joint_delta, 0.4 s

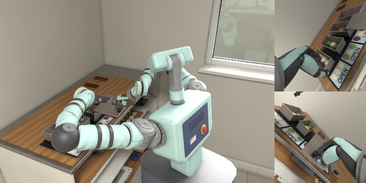R joints 115 46 -86 132 82 -96 132, 432 9 139, 19 5 -98, 94 27 20, 9, tips 12 28 104, 18 49 105, 3 51 105. L joints 117 99 -91 132 101 -78 85, 461 271 184, 0 0 -100, -100 0 0, 26, tips 13 -13 105, 12 -65 105, 6 -37 62. Torso joints 195. Base. Camera -380 798 849, 57 -67 -47, -76 -65 -1

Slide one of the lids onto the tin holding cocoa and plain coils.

R474473474495465483552491t502517494i499488496m500494497 L500500500500500500500499t500500500i500501500m500500500 B500500500
